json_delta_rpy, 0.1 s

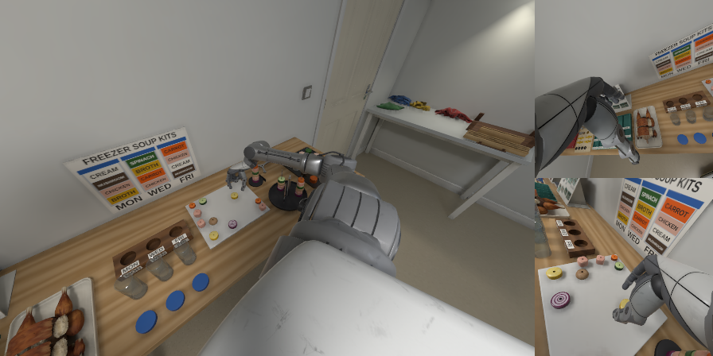R 542 -521 125, -9 28 -96, 95 30 -1, 28, tips 14 20 134, 16 81 135, 7 47 80, -11 44 71. L 473 118 636, 0 0 -100, -100 0 0, 104, tips 9 10 133, 25 -112 135, 6 -113 135, -11 -113 131. Base. Head -59 43. Camera 97 -73 765, 37 -63 -68, -86 -51 0

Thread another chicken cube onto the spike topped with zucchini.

{"right": {"position": {"x": 12.9, "y": 17.4, "z": -6.4}, "rotation": {"roll": 0.4, "pitch": -0.2, "yaw": 1.6}, "grip": 0.26}}
